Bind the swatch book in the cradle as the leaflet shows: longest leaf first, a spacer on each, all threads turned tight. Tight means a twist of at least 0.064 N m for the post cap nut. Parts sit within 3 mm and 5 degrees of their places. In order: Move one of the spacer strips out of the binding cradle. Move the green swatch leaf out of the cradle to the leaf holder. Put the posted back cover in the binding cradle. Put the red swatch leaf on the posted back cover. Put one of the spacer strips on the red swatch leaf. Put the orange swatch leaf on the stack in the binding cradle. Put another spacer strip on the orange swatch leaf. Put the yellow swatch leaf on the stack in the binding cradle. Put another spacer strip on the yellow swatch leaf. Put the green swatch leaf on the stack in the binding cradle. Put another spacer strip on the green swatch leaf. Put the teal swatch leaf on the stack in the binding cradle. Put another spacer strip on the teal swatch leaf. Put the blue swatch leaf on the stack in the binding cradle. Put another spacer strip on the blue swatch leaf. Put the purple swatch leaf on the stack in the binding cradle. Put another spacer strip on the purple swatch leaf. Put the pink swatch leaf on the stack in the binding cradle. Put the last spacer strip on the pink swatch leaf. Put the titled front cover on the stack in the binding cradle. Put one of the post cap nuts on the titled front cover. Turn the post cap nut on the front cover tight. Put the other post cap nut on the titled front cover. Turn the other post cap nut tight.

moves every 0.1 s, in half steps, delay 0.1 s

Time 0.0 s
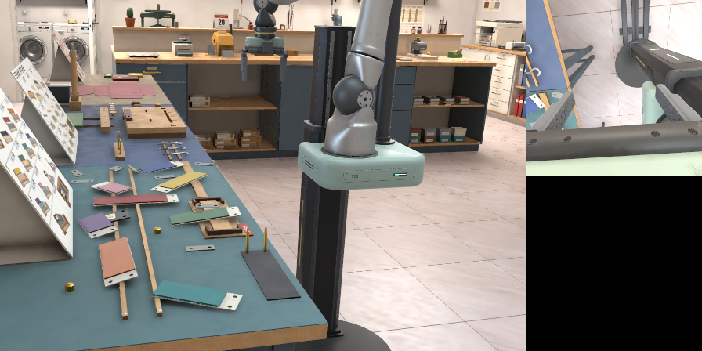C516 R504561720500600500597500526110e584471692

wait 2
R499500499 B500500499
B500500498
R497500497500498500500 B500500497
R499500496 B500500496
R499500496500498500500 B500500494
R497500494500498500500 B500500493
R496500493500496500500 B500500493
R496500493500496500500 B500500492
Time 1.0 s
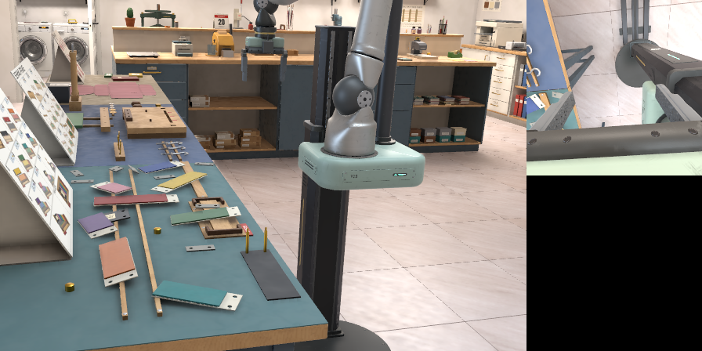C516 R504561720500600500597500525110e584471692

R496500493500496500500 B500500491
R495500490500496500500 B500500490
R495500490500496500500 B500500489
R495500490500496500500 B500500488
R494500489500494500500 B500500487
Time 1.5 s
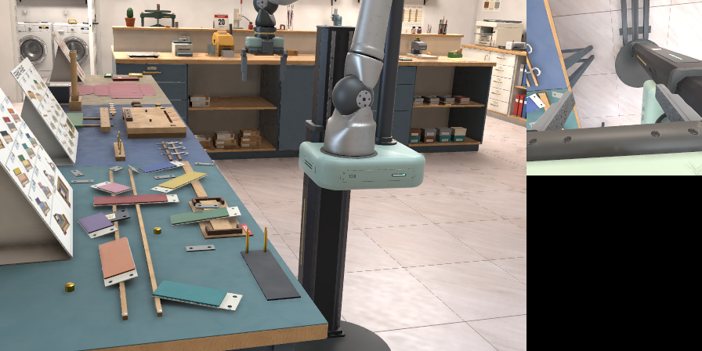C516 R504561720500600500597500526110e584471691

R492500488500494500500 B500500486
R493500486500494500500 B500500485
R493500486500494500500 B500500484
R491500485500494500500 B500500484
R491500485500494500500 B500500483
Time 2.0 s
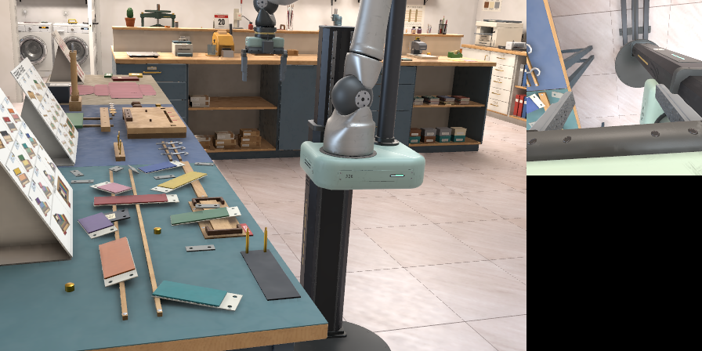C516 R504561720500600500597500526110e584471690

R491500485500492500500 B500500482
R492500484500492500500 B500500481
R490500483500492500500 B500500481
R490500483500492500500 B500500480
R491500482500492500500 B500500480
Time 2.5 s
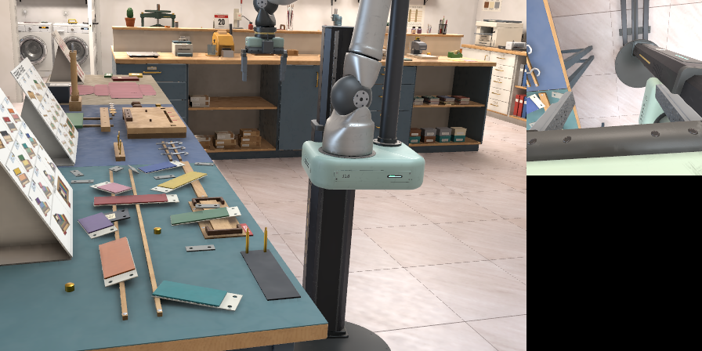C516 R504561720500600500597500526110e583471689

R491500482500492500500 B500500479
R490500482500492500500 B500500478
R488500481500492500500 B500500478
R489500479499490502500 B500500478
R489500480499490502500 B500500477
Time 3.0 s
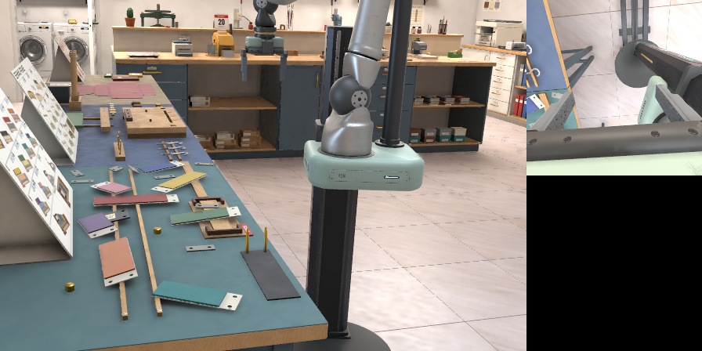C516 R504561720500600500597500526110e583471688

R490500481500490500500 B500500476
R488500480500490500500 B500500476
R489500478500490500500 B500500476
R488500479500490500500 B500500476
R488500479500490500500 B500500476
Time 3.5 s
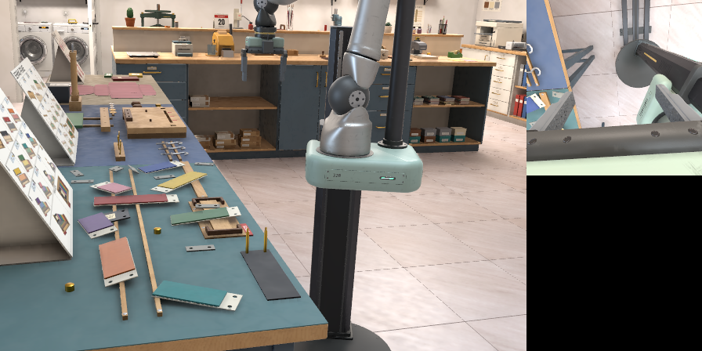C516 R504561720499600500596500526110e582471687

R489500480500492500500 B500500476
R490500478500492500500 B500500475
R487500478500490500500 B500500475
R489500479500490500500 B500500475
R488500479500490500500 B500500476
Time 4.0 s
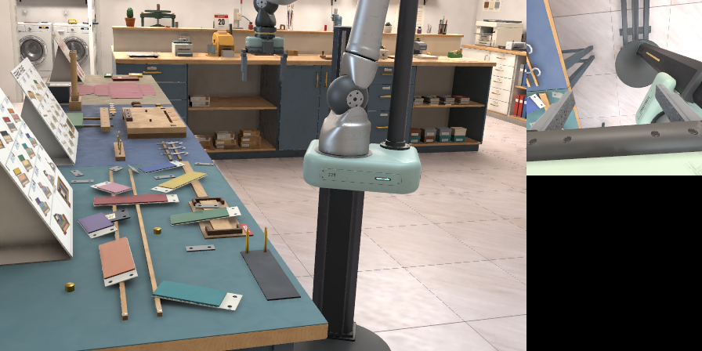C516 R504561720500600500597500526110e582471686

R488500479500490500500 B500500476
R488500477498490499500 B500500475
R490500478498490499500 B500500475
R489500480500490500500 B500500476
R489500479500490500500 B500500476
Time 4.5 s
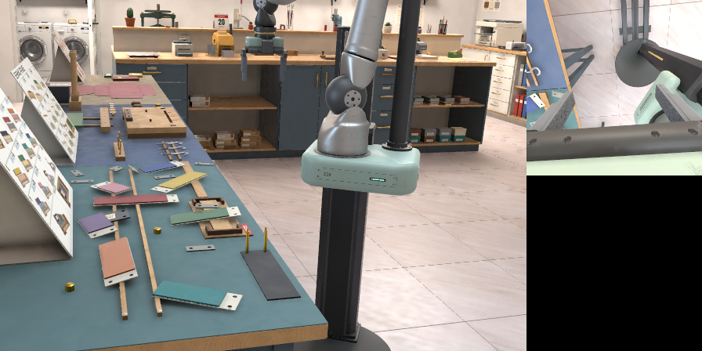C516 R504561720500600500597500526110e581471685

R488500479500490500500 B500500476
R490500479500492500500 B500500477
R490500480500492500500e497498495 B500500477
R489500480500490500500 B500500477
R489500482500490500500 B500500478
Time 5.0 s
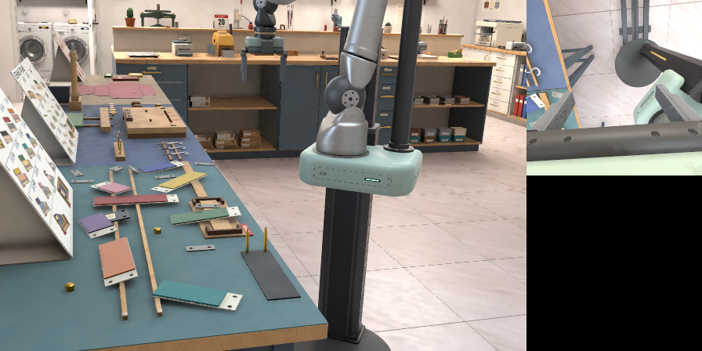C516 R504561720500600500597500526110e581471684

R490500483500492500500 B500500478
R490500481500492500500 B500500479
R490500481500492500500 B500500480
R491500483500492500500 B500500480
R491500483500492500500 B500500480
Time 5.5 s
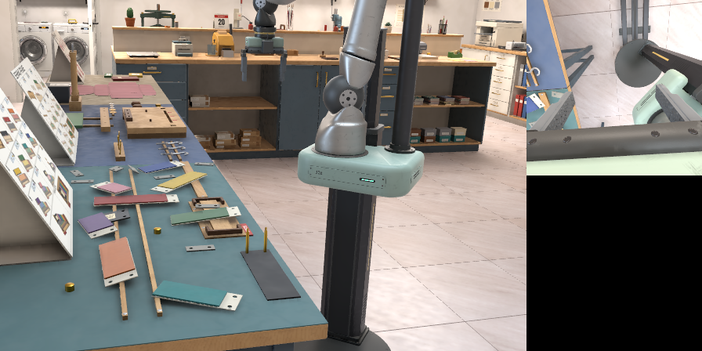C516 R504561720500600500597500526110e580470683

R491500483500492502500 B500500481
R491500486500492500500 B500500482
R492500486500494500500 B500500483
R492500486500494500500 B500500484
R492500486500494500500 B500500484
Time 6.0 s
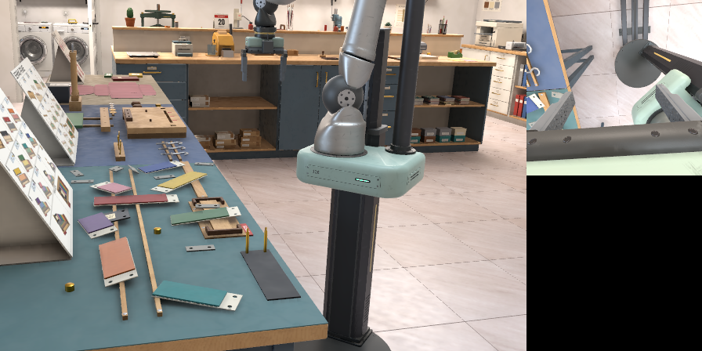C516 R504561720500600500597500526110e580471682

R492500488500494500500 B500500485
R494500488500494500500 B500500486
R494500488 B500500487
R494500490500496500500 B500500488
R495500490500494500500 B500500489
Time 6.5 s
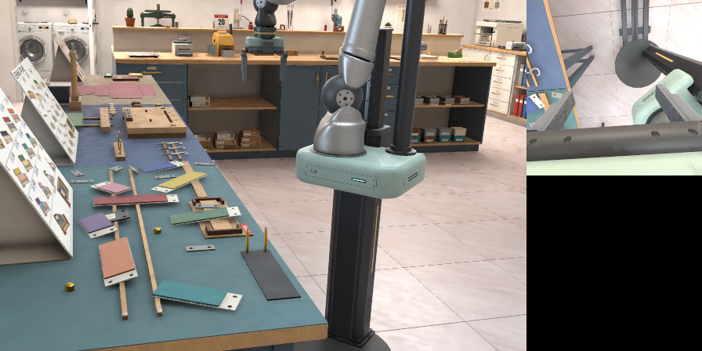C516 R504561720500600500597500525110e579471682

R495500490 B500500490
R495500492500496500500 B500500490
R496500494 B500500491
R497500494498498500500 B500500493
R497500494498498500500 B500500494
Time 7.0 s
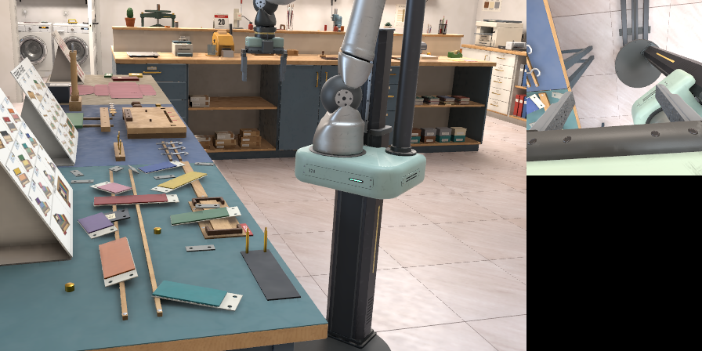C516 R504561720500600500597500526110e579471682

R498500496500498500500 B500500495
R498500496 B500500495
R498500496500498500500 B500500496
hold
hold
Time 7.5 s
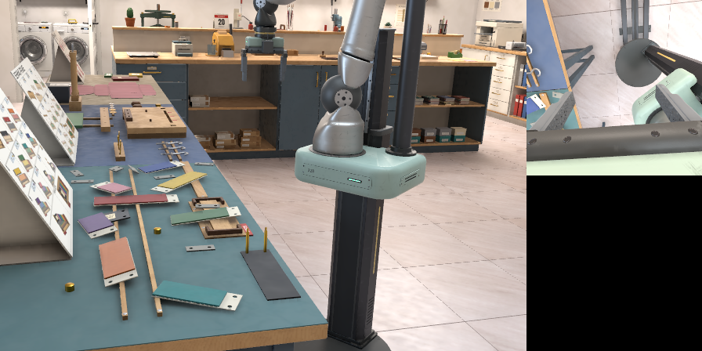C516 R504561720500600500597500525110e579470681

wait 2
E506500
E528500
E560500
E593500
E618500
